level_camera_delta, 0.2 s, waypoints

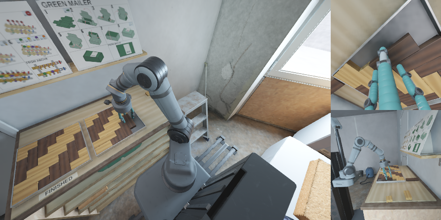R -268 609 471, -14 98 17, 60 22 -77, 61. Base. Camera 659, 0 75 66, 100 0 0

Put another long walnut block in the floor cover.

R500495500500500500499 B500500500
